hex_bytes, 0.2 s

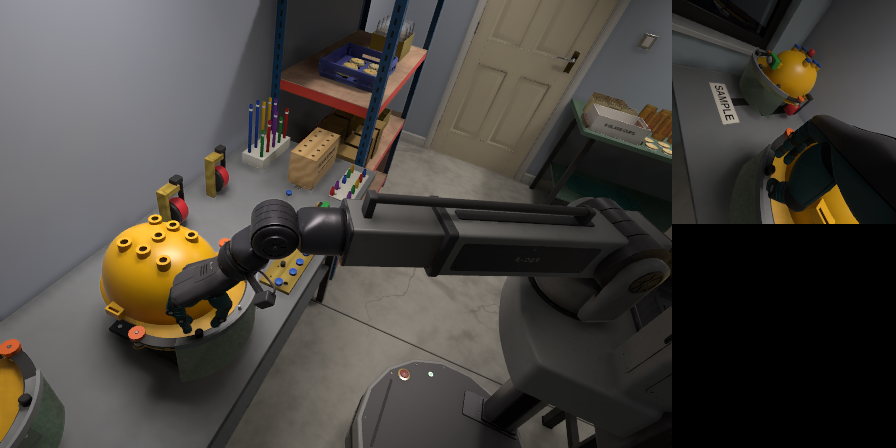R -129 569 363, 0 100 0, -98 0 -20, 28, tips 15 23 123, 24 66 123, 6 66 123, -8 31 77, -18 32 68. Base. Camera 782, 12 65 75, 98 -18 0

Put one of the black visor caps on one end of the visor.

74B76B6B98017FB944BF57FE8417FD800800800800800800800800800800800800800800800
